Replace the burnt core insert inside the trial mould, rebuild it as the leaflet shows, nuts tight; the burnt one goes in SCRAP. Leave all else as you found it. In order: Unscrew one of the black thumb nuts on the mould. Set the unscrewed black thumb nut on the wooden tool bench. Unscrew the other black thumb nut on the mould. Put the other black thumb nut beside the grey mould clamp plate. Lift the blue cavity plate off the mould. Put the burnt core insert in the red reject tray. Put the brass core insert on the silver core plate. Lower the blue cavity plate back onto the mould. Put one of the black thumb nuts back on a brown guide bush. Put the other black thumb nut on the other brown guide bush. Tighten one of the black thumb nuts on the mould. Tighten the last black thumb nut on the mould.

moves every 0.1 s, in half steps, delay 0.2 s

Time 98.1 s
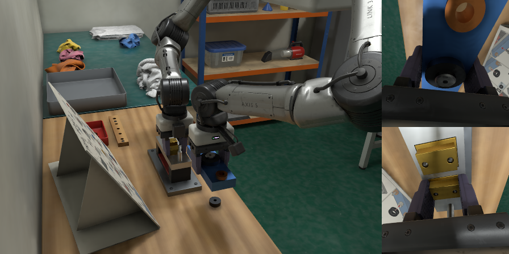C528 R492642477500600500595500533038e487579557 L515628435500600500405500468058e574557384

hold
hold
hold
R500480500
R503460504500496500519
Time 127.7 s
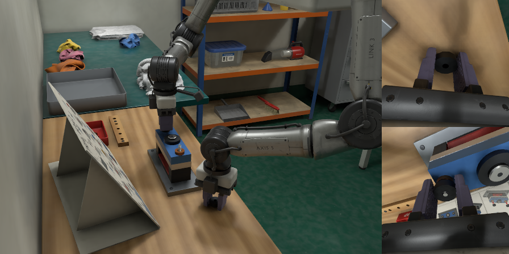C528 R485633499500600500493500400029e506589578 L521662442500600500589500454029e593588417

R498498499500614500500
R500498500500616500500
R500498500500616500500e575520461
R500498500500614500500
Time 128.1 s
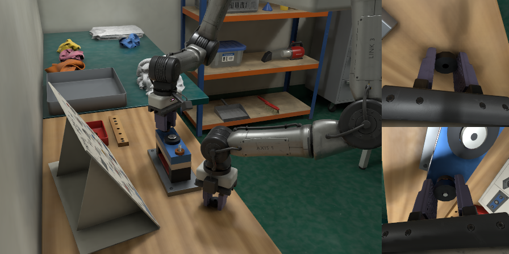C528 R485633498500600500422500438029e521595572 L521662442500600500589500454029e593588416

R500498500500608500500
R500498500500582500500
R500498500500550500510
R500498500500522500508
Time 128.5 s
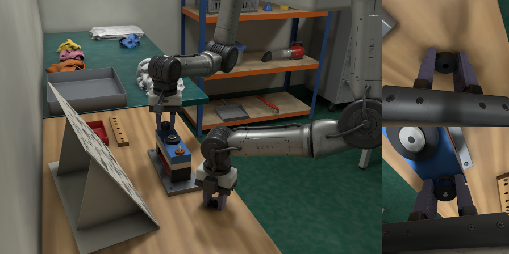C528 R485633499500600500401500513029e535597563 L521662442500600500589500454029e593588417

hold
hold
hold
hold
